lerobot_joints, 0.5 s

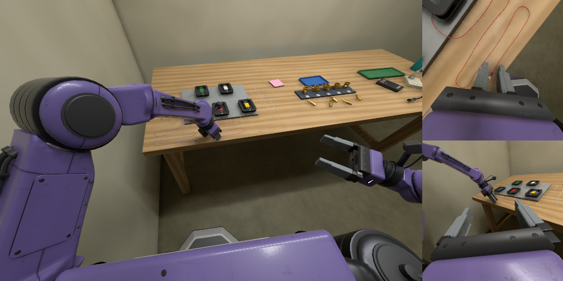R joints 86 141 82 132 16 -68 102, 319 -375 180, 65 76 -7, 76 -65 -4, 94. L joints 130 -15 29 82 7 -30 157, 553 -87 17, 22 -36 -91, -85 -52 0, 22. Torso joints 628. Camera 124 -10 537, 61 -8 -79, -12 -99 0
{"right_j1.pos": 85.8, "right_j2.pos": 141.1, "right_j3.pos": 82.2, "right_j4.pos": 131.8, "right_j5.pos": 15.6, "right_j6.pos": -68.3, "right_j7.pos": 101.7, "right_grip.pos": 100, "left_j1.pos": 130.5, "left_j2.pos": -14.5, "left_j3.pos": 28.9, "left_j4.pos": 82.4, "left_j5.pos": 7.0, "left_j6.pos": -30.1, "left_j7.pos": 156.6, "left_grip.pos": 24, "t1.pos": 628.3}

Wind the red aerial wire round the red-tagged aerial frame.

{"right_j1.pos": 85.8, "right_j2.pos": 141.1, "right_j3.pos": 82.3, "right_j4.pos": 131.8, "right_j5.pos": 15.7, "right_j6.pos": -68.3, "right_j7.pos": 101.8, "right_grip.pos": 100, "left_j1.pos": 131.2, "left_j2.pos": -13.9, "left_j3.pos": 29.2, "left_j4.pos": 82.9, "left_j5.pos": 7.2, "left_j6.pos": -30.6, "left_j7.pos": 156.6, "left_grip.pos": 0, "t1.pos": 628.4}
